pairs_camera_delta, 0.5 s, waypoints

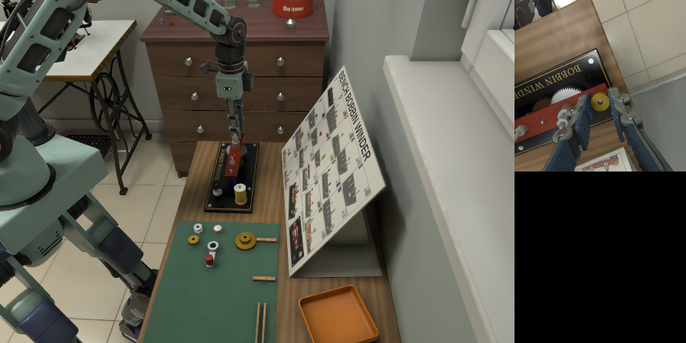R -56 -121 1087, 4 74 67, 21 -66 72, 24. Base. Camera 1512, -4 -74 -67

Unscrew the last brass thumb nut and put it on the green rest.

position x=+0 y=+0 z=+0 rotation rx=-2.7 ry=-47.2 rz=-42.4 grip=-10 | base forward=+0 left=+0 turn_left=+0.0
